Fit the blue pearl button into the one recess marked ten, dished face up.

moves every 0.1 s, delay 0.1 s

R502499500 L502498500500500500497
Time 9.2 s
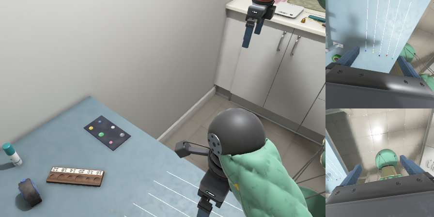C544 R580605448500600500556500583110e656567547 L530630313500600500557500582110e590630217

L498499504
L493500510500500500490e485498508
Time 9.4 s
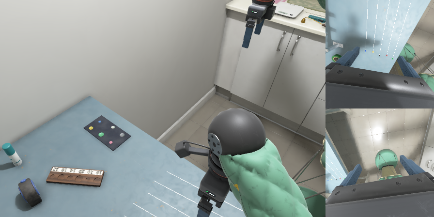C544 R580605448500600500556500583110e656567547 L530630314500600500557500582107e589630217

L485501519e474497514
R501499501 L478502527500500500491e467492518
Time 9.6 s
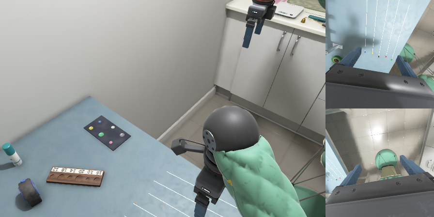C544 R580605448500600500557500582110e656566547 L527631317500600500557500582100e584630220

L473504533e464488521
L470504537500500501491e462483524
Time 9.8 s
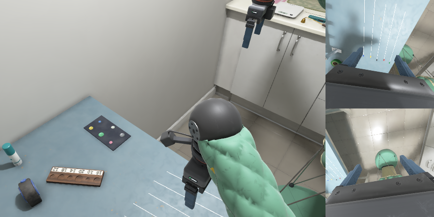C544 R580605449500600500556500583110e656567547 L520632324501600500557500582091e577628224

L467504540
L467505540500500501492
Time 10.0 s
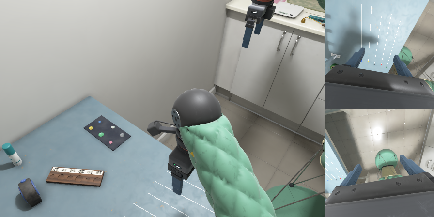C544 R580605449500600500556500583110e656567547 L513633332500600500557500582082e569623229

Re496502500 L467506541e466466528
L467507540501500500491e470461528
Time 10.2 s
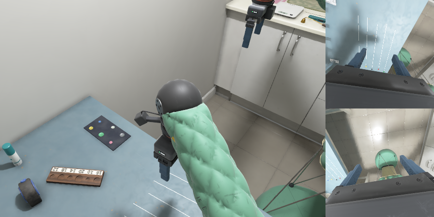C544 R580605449500600500556500583110e656567547 L507635340501600499557500582074e563618234

L462509545501500501500e467454534
R501499500 L459510548500500501491
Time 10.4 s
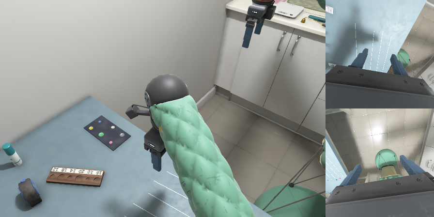C544 R580605448500600500557500582110e657567547 L499637349501600500557500582065e556609240

L463510544
L466510540500500501491
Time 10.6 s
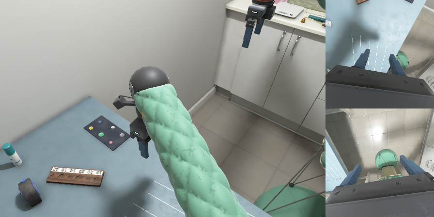C544 R579605449500600500556500583110e656567547 L490639358501600500557500582056e550600248

L468511539e473466543
L469511539501500501491e475466545
